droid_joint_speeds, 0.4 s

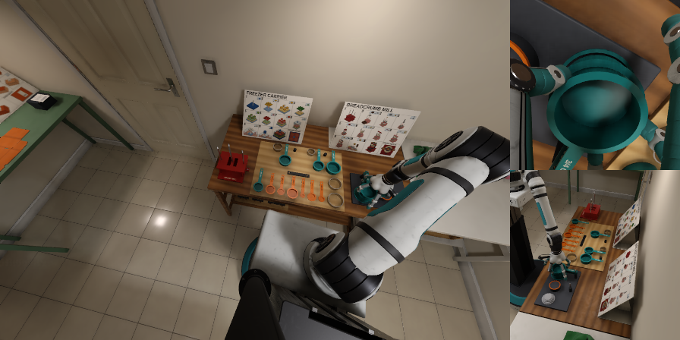R joints 33 57 94 1 29 -105, 525 -292 74, 1 1 -100, 33 94 1, 85, tips 0 -50 146, 93 -30 143, 31 41 147, -29 40 146, -94 -31 143. Torso joints 886. Base. Camera 3 205 964, 45 15 -88, 31 -95 0

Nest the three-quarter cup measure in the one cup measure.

[0.00, 0.00, 0.00, -0.01, 0.00, 0.01, 0.48, 0.000, -0.012, 0.002, 0.000, 0.000, 0.000, 0.009, 0.010, 0.003, -0.006, 0.009, 0.002, 0.000, 0.000, 0.000, 0.000, 0.000, 0.000, 0.000]
